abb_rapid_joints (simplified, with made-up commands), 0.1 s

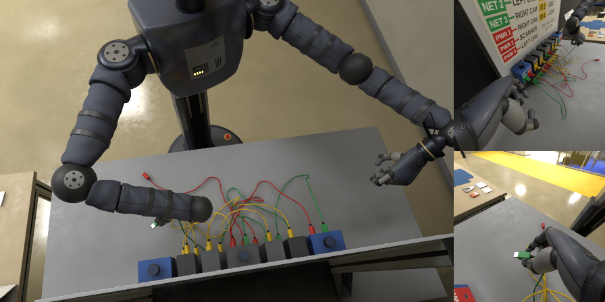R joints 86 45 -114 101 92 -104 -113, 405 -338 161, 15 -52 -84, -99 -6 -14, 4, tips 15 34 125, 16 60 126, 7 45 64, -10 42 57, -22 41 52. L joints 73 30 -35 34 89 -103 -47, 620 291 296, -41 -24 -88, -52 86 0, 16, tips 17 -25 106, 17 -69 107, 7 -44 74, -10 -40 66, -22 -40 59. Torso joints 852. Base. Camera 666 -243 1108, -35 21 -91, 49 87 1
T_ROB_R: MoveAbsJ [86.4,44.7,-114.1,100.6,91.9,-103.9,-113.2], v10, fine, tool0;
T_ROB_R: g_MoveTo 3.8;
T_ROB_R: Set_thumb [15.2,34.0,125.0];
T_ROB_R: Set_index [15.8,60.5,125.9];
T_ROB_R: Set_middle [6.6,45.1,63.7];
T_ROB_R: Set_ring [-10.1,42.3,56.6];
T_ROB_R: Set_little [-21.5,41.3,51.6];
T_ROB_L: MoveAbsJ [72.6,30.0,-35.3,34.3,89.4,-103.3,-47.0], v10, fine, tool0;
T_ROB_L: g_MoveTo 15.9;
T_ROB_L: Set_thumb [17.4,-25.3,106.4];
T_ROB_L: Set_index [17.2,-68.6,107.4];
T_ROB_L: Set_middle [6.5,-43.6,74.1];
T_ROB_L: Set_ring [-9.8,-39.9,66.5];
T_ROB_L: Set_little [-21.7,-39.6,59.0];
Set_torso [851.8];
Set_base [0.0,0.0,0.0];

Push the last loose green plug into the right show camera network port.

T_ROB_R: MoveAbsJ [88.3,42.5,-117.6,103.0,87.7,-105.0,-116.6], v150, fine, tool0;
T_ROB_R: g_MoveTo 0.0;
T_ROB_R: Set_thumb [16.1,43.0,122.0];
T_ROB_R: Set_index [16.9,51.5,122.9];
T_ROB_R: Set_middle [6.6,45.2,63.7];
T_ROB_R: Set_ring [-10.4,42.4,56.5];
T_ROB_R: Set_little [-21.1,41.2,52.0];
T_ROB_L: MoveAbsJ [72.4,30.1,-35.2,34.6,89.4,-103.2,-46.9], v20, fine, tool0;
T_ROB_L: Set_thumb [17.4,-24.8,106.3];
T_ROB_L: Set_index [17.2,-68.5,107.4];
T_ROB_L: Set_middle [6.5,-43.7,74.2];
T_ROB_L: Set_ring [-9.8,-39.9,66.3];
T_ROB_L: Set_little [-21.3,-39.6,58.4];
Set_torso [853.2];
